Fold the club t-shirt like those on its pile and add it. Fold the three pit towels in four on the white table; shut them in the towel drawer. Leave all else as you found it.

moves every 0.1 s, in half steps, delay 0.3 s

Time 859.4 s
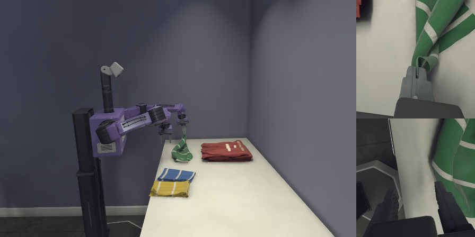C512 R473633664499597526600500503053e468562568 L510636726515596475402518512002e418582747

R516500457500512500500e501496461 L544500442500512500500 B500500524
R518500457500512500500 L543500440500512500500 B500500524
R518500457500512500500 L545500440500512500500 B500500524
R519498458500512500500 L544498442500510498500e551508465 B500500523
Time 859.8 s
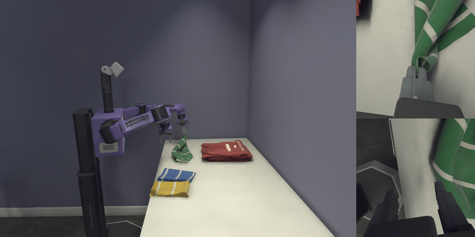C512 R473633664499596526600500503053e472561568 L509636727515596475402519512002e417582745

R517500459498512500500 L544498442500510498500 B500500522
R517500459498512500500 L542500443500510498500 B500500521
R515500459500512500500e497498464 L542500445500512500500 B500500520
R515500461500510500500e499500459 L541500447500512500500 B500500519
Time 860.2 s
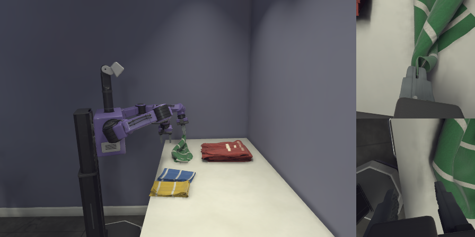C512 R473633665499596526600500503053e476560569 L509636727515596475402519511002e417582742

R515500461500510500500e499502461 L539498448502510500500 B500500517
R514500464500510500500 L535498450502510500500 B500500516
R513500468500510500500 L533498455500508500500 B500500514
R511500471500508500500 L530500460500508500500 B500500513
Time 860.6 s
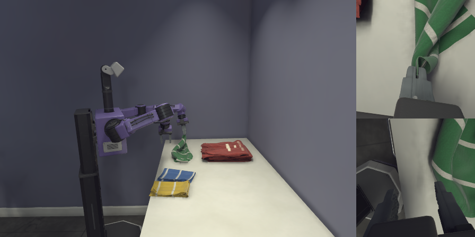C512 R473633664499596526600500503053e479559568 L510636726515595474403519512002e418583738

R512500472500508500500 L528500462500508498500 B500500511
R510500475 L525500465 B500500509
R509500477498506500500 L522500470500506500500 B500500507
R508500482 L519500475500504500500 B500500505
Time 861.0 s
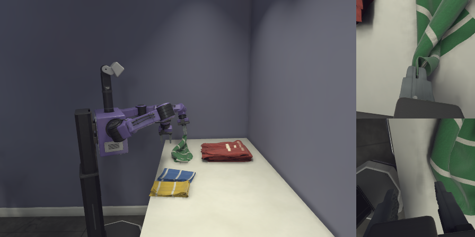C512 R474633663499596526600500502053e481558568 L511636725515596475403518513002e419583734

R505500486500504500500 L516500480500504500500 B500500503
R504500489500504500500 L512500483
R504498491 L509500486500502500500
R503498493 L506498490500502500500
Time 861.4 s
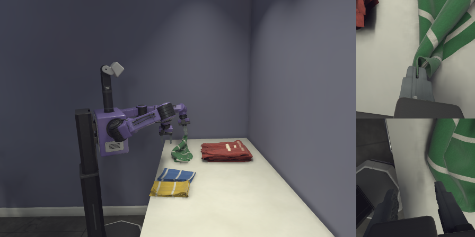C512 R474633661500597526600500500053e482558566 L513636723515596474403519515002e421583731

R503500495 L504498493
hold
hold
hold
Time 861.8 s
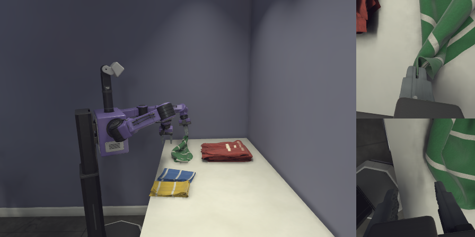C512 R475633660500597526600500499053e481557565 L514636720514596474403519516002e423583728

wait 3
R500500516500506500500
R502500534498514500500
R504504559496522501500
R506506577494530501500
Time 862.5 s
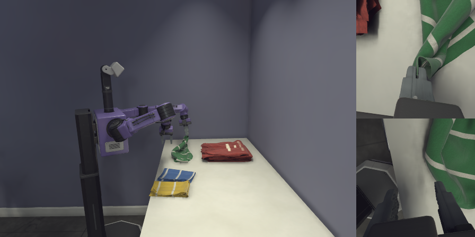C512 R475633659500597526600500499053e481557565 L514636720514596474403519516002e423583728

R506510587494534501500e487494602
R509512588494538501500e483500603
R510516586494540501500e479508602
R512520584494542501500
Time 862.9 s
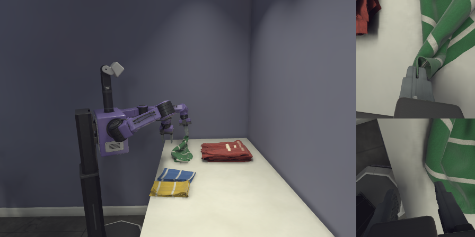C512 R476634667502597524599501488053e481555574 L514636720514596474403519516002e423583728

R512522577494542501500
R513526573494542501500
R517530570494540501500
R519538570495538503500
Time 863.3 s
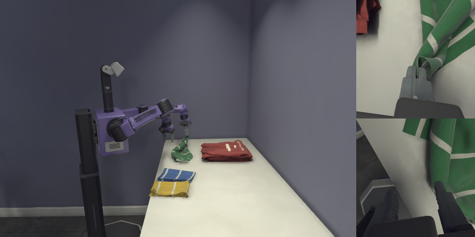C512 R477636682506598519594501466053e477556592 L514636720514596474403519516002e423583728

R524548566493536504500
R527558563493534506500
R531566554493532506500e462588575
R531568544495532505500e462594567
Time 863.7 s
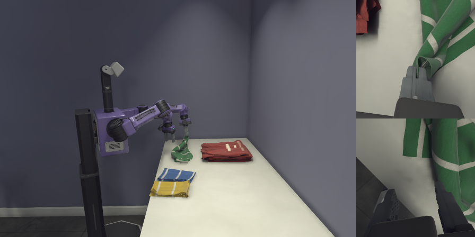C512 R480641694508599513584500445053e472560607 L514636720514596474403519516002e423583728

R528560530495526503500
R521548518496520501500
R513528509
hold
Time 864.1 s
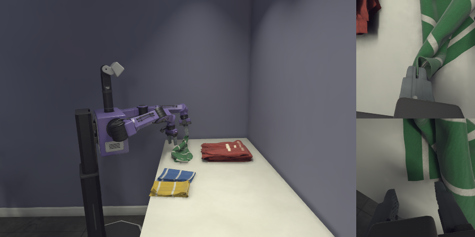C512 R485651704506600507572500430053e465574620 L514636720514596474403519516002e423583728

hold
hold
hold
R503516495499500504500
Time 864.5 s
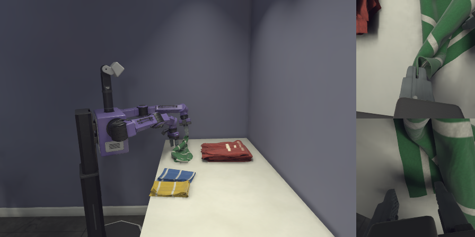C512 R487657706506600505565500424053e461582626 L514636720514596474403519516002e423583728

R506528492497500507500
R504532493
R503524497
R502516500
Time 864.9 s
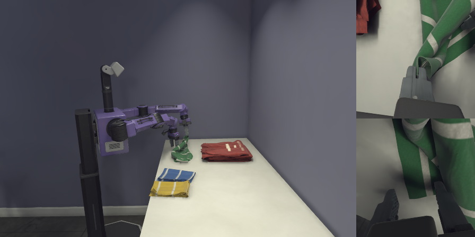C512 R488659706505600504565500424053e460583626 L514636720514596474403519516002e423583728

R500512500
hold
hold
hold
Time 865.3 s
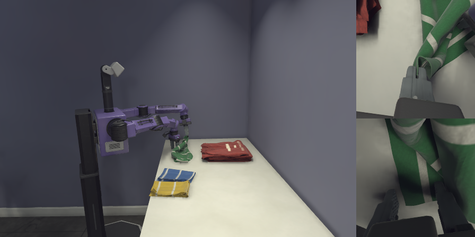C512 R488663705503600504565501424053e459587627 L514636720514596474403519516002e423583728

R501504498500500500492e505506497
R505504495500500500485e509506494
R506504492
R506504490500500502490
R508504490500500502490
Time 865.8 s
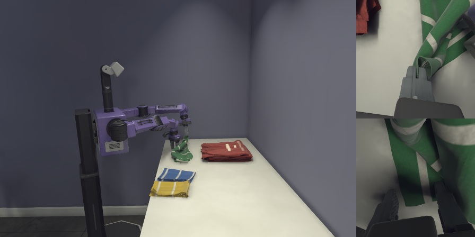C512 R488663705504600503565500424045e459588627 L514636720514596474403519516002e423583728

R508504490500502500494
R508504490
R508504492500500500493
R510504491
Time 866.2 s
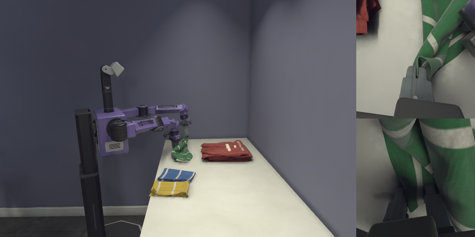C512 R489663704503600503565500424027e461587625 L514636720514596474403519516002e423583728

R508504492500500500494
R508504490500500500500
R508504490500500500495
R508504492500500500495
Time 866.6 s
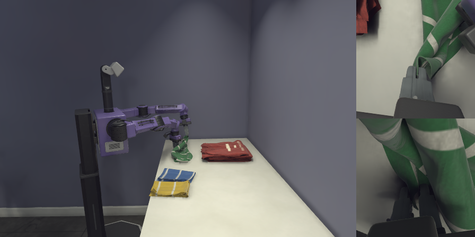C512 R490663703503600503565500424014e462587624 L514636720514596474403519516002e423583728

hold
R503504495
hold
hold
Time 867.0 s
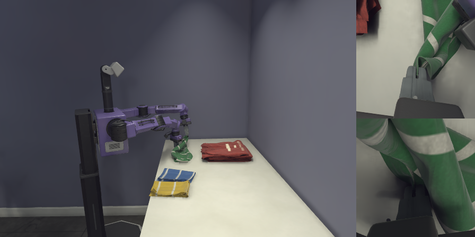C512 R492663701503600503565500424003e464586623 L514636720514596474403519516002e423583728

hold
R491498498500496500500 L499482502498494500500
R479488497502492500500 L497460503498486500500
R467468491501488498500 L493434504497480503500
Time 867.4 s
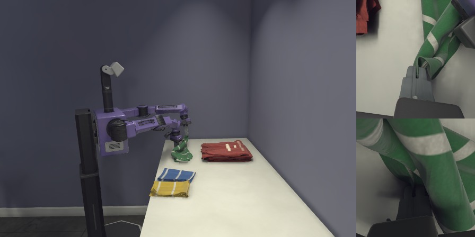C512 R492663701503600503565500424003e464586623 L514636720514596474403519516002e423583728

R460446487503486497500 L486414503497478503500
R458432481501484498500e525432465 L480402501497478503500
R460424479502484500500e523434458 L475398500497480503500
R465418473500480500500e521438458 L470400497495488503500
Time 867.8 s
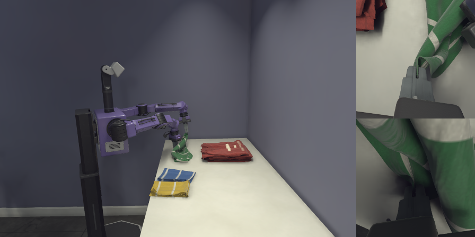C512 R489660700504600504568500427003e466582621 L514629721515595474402518508002e422580729

R470412468500478500500 L468404495493494504500
R475408463498478500500 L463408492493498504500
R476406458498478500500 L459412491493500504500e477468514
R478404458499480502500 L458418489e475472514
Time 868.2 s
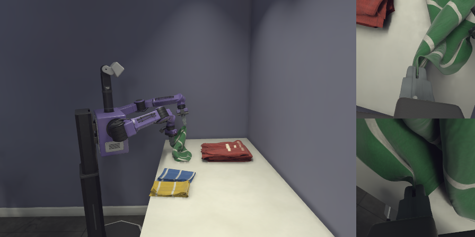C512 R482648697504600506575500434003e470571614 L510612721517595473401517498002e418572732

R479406456499482502500 L456422490495502503500
R481406455499482502500e506450447 L458424487495502503500
R483406453499482502500e504452448 L458426487495500503500
R482406451498482500500e500454449 L457426485495500503500
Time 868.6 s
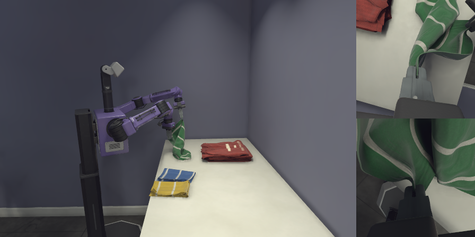C512 R479634691504600506582500443003e472560606 L504599719515594470401515497002e414566735

R482408451498482500500e498456447 L457428485495500503500
R482410449496482501500e496460448 L459432485495502503500
R483410446496482501500 L461434483
R485412444496482501500 L462436480497502505500
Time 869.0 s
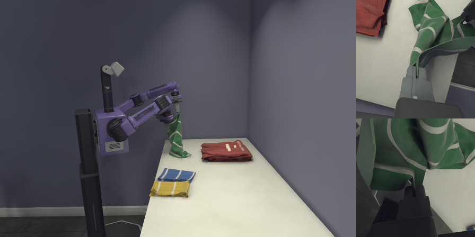C512 R476619683503600506587501451003e473551597 L497587717514594468401514497002e409561736

R484412442496482501500 L462436478
R484412440497484503500e489466445 L463438474499502504500
R483412438497484503500e489470445 L462440472499502504500
R485416438496484501500e487472446 L464442471499502504500
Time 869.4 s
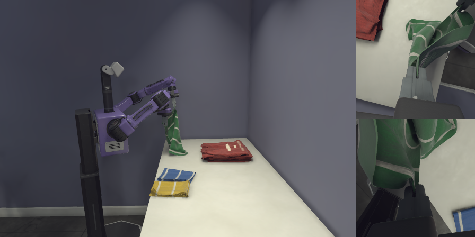C512 R472602673502600505592500462003e472544588 L490574714512593465401512498002e406556736

R487416437496484501500e483472446 L464444471497502505500
R487418435496484501500e481472447 L464444470
R484416434496482501500e479474447 L462446468497500505500
R482418432496482501500 L459450467499500504500
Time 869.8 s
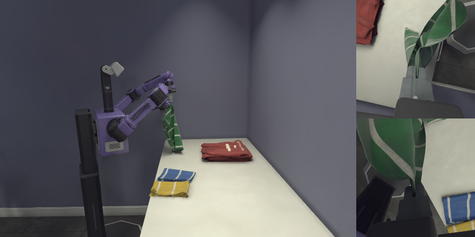C512 R470590665501600504595500469003e470538578 L484565710510593465400510499002e403550735

R481422430496480501500 L457454465499502506500
R478426427497480503500 L454460464499502506500
R476430424497480503500 L450466461497502507500
R473436420496484501500 L447474459e473486506
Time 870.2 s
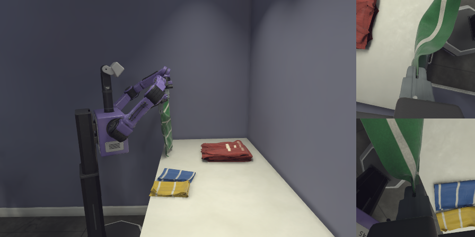C512 R467576654501600502598500479003e467534569 L478556705508593463400508499002e400545734

R470440419498486500500 L443478458499502504500e471490509
R466444418498488500500 L438480455499504506500
R462450419498490500500e470496435 L438484455
R465462430498490500500 L445488460499502506500
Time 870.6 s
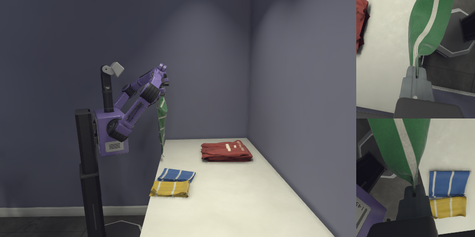C512 R463563640500600501600500490003e462530559 L469550698504593463400504500002e396541733

R471476447 L458494469499502506500
R483488471499494502500 L473498482
L488500493
hold
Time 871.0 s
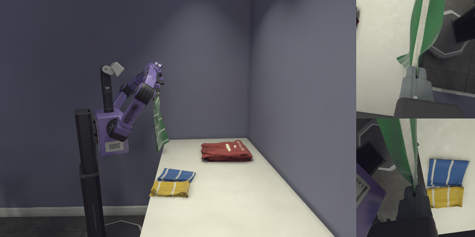C512 R457556627501600501600499496003e457529549 L459547691501593463400502502002e391540734

R502500500500500500500
hold
R500500498
hold
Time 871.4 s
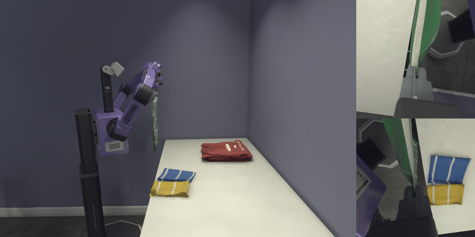C512 R456555624500600500600500498003e455529546 L457547689499593462400500502002e389539735

hold
hold
hold
hold
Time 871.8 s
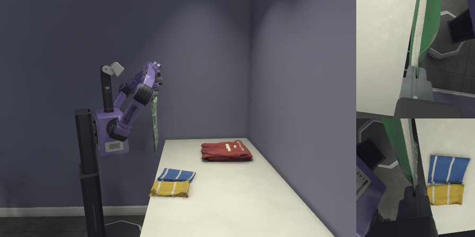C512 R456555624500600500600500498003e455530546 L457547689499593462400500502002e389539735

hold
hold
hold
hold
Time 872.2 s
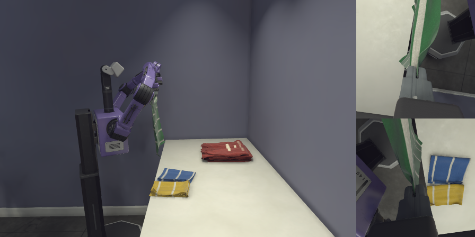C512 R456555624500600500600500498003e455530546 L457547689499593462400500502002e389539735

hold
hold
hold
hold
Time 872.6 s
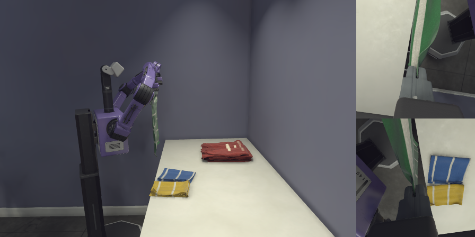C512 R456555624500600500600500498003e455530546 L457547689499593462400500502002e389539735

R492514500 L492514500
R482530500 L484530500
R478552501 L478554501
R480570501 L480570503
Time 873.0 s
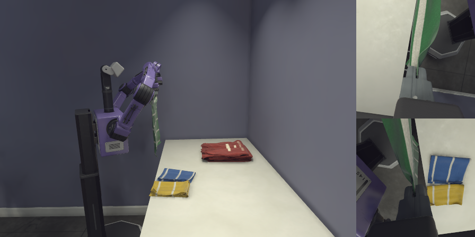C512 R456555624500600500600500498003e455530546 L457547689499593462400500502002e389539735

R490582500e532532488 L490584502e486548538
R504584499 L504584501500500500500e495546532
R533564498 L534564498501498496500e514534517
R561540498 L561538498500496492500e531520501
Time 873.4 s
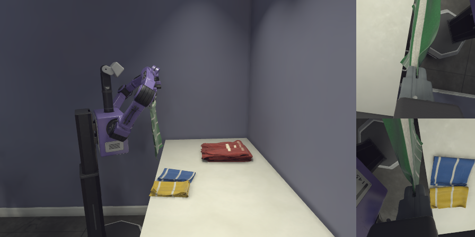C512 R452564624500600500600500498003e457532544 L453556689499593462400500502002e386543739

R582518497 L582518497501496487500
R590510497 L590510497499494488500
R592510497 L592510497499494488500
R592512499 L590512499499494486500
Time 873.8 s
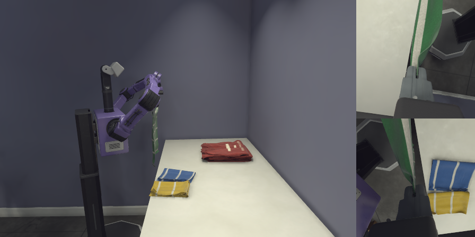C512 R458574624500600500600500498003e463537543 L459566689502593462400503501002e388549743

R590516497e524526507 L590516499501494485500
R590520497e527530508 L590518499501494485500
R588524498 L590522497501494485500
R588526498 L588526498500494484500
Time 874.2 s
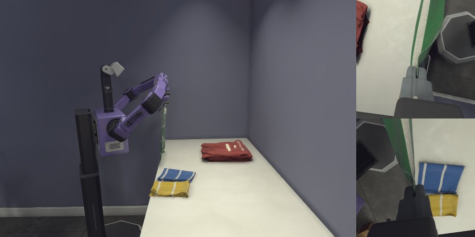C512 R473576624499600500600501498003e466541543 L474568689509592462400509498002e396549739

R586530498 L586530498500494484500e543524482
R584534499 L584534500500492484500e543530484
R582540499 L582538499499494486500e542526480
R580546497 L580544499499494488500e540524478
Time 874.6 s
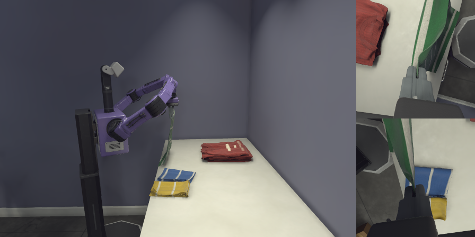C512 R486579624499600500600501498003e470546544 L487571688517591463401516496002e404551735

R576552498 L576550498499496488500e537528481
R569556498 L571556497501494487500e533532484
R562564500 L564564499501494487500
R553570500 L557570499500496490500
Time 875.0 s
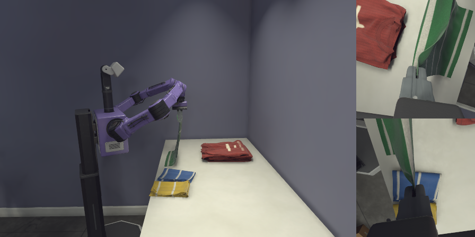C512 R502586624499600500600501498003e474551546 L503579688525589463403524492002e412556731

R543578498 L545578500
R534582498e518548498 L535582500500500498500
R524586498 L527586500500500502500
R518588500 L521588501501500504500
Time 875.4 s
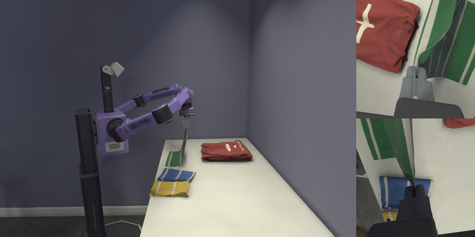C512 R512597623499600500600501498003e478557548 L513590688531588464405530490002e417561729

R515590501 L515590501e516544498
R511588502 L510588500501502504500
R506572501 L506572499
R502554500 L502552500
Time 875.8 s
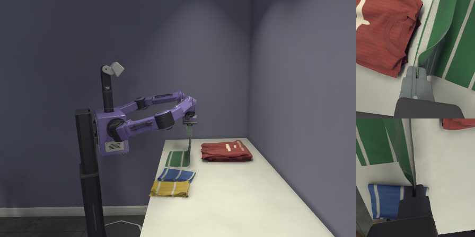C512 R517612623500600500600500498003e480564548 L518604688530588464405529490002e420567728

R500530500 L500530500
hold
hold
hold
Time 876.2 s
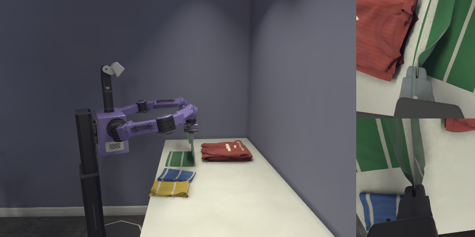C512 R518624623500600500600500498003e482570547 L519616688529589464404527491002e422573728

hold
hold
hold
hold
R488504503499502496500 L488506503500502500500
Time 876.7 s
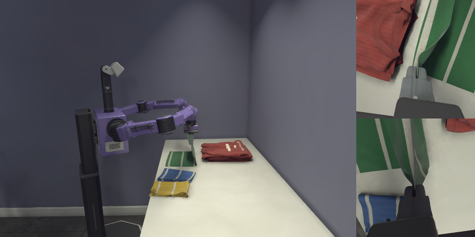C512 R518625623500600500600500498003e482571547 L519617688529589464404527491002e422574728

R474510504500504492500e498504490 L477514508
R457518508499506488500e496508484 L459524510500504498500
R443526511499506486500 L446532513500506498500
R439530512499506486500 L437540513499506496500
R439534510501504485500 L435542513499504494500
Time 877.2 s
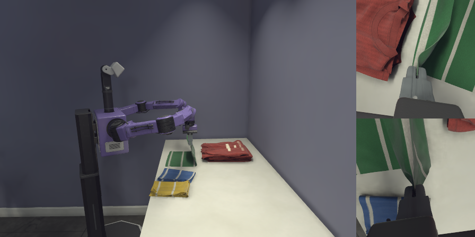C512 R516626624502600500600498496003e482571547 L517618688528589464404527492002e421574729

R443534510501504485500 L435544511498500492500e441524553
R443536510499502486500 L434544509498498492500
R445538509499500488500 L436546509500498492500
R448540508499500488500 L438546509500498492500
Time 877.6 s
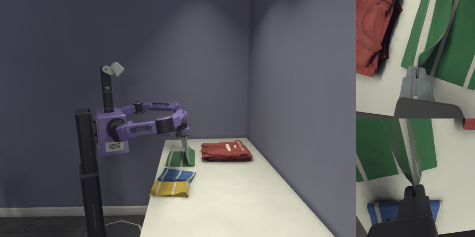C512 R506631626511599500599489493003e481572544 L507625691530588463405530494002e413576738

R452544507500500490500e505518505 L442550508500496490500
R454546507500500490500 L446554507498496490500
R458550506500500490500 L450558506497496488500
R460552505500500490500 L456562504499496488500
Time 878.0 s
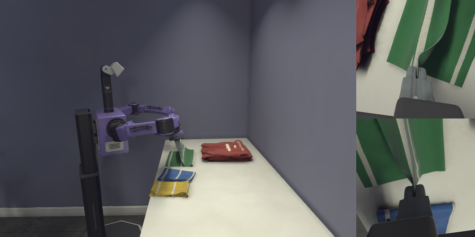C512 R498636627518598499598482493003e481572544 L498631692534586463406534493002e402580746

R464554504500500492500e507510511 L460564503499496488500e453532517
R468554504500500492500e508520517 L464568503499494488500
R472554505498500492500e510524518 L467570502499494488500
R476554504498500492500 L472570503499496488500
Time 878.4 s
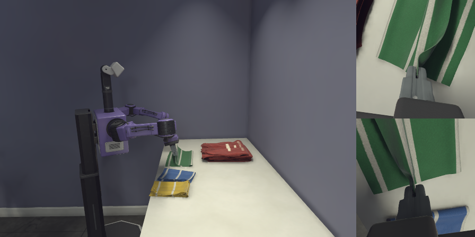C512 R490646628525597499597475492003e482575546 L489642693542583463409541490002e392584751

R480546503 L478560501500496490500
R486536501501500496500 L484544502
L492524500
hold
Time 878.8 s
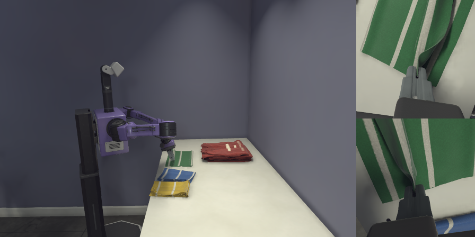C512 R486654629528596498596472493003e484578550 L484652694548580464412546487002e386588753

hold
hold
R500500500
hold
